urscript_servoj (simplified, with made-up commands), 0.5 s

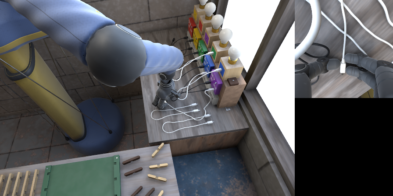R joints 76 66 -122 105 -47 -13 -80, 525 -482 783, -4 6 -100, -91 -42 1, 9, tips 0 -19 159, 15 10 160, -15 15 160. Torso joints 906. Camera 297 -1047 1683, 14 57 -81, 93 -36 -10
servoj([1.3193, 1.1462, -2.1250, 1.8405, -0.8199, -0.2241, -1.3928])
rq_move(240)
set_thumb([0.000, -0.019, 0.159])
set_index([0.015, 0.010, 0.160])
set_middle([-0.015, 0.015, 0.160])
set_torso([0.906])

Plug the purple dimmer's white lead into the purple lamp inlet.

servoj([1.3179, 1.1460, -2.1248, 1.8397, -0.8177, -0.2230, -1.3923])
rq_move(255)
set_thumb([0.000, 0.000, 0.148])
set_index([0.015, -0.004, 0.152])
set_middle([-0.015, 0.002, 0.153])
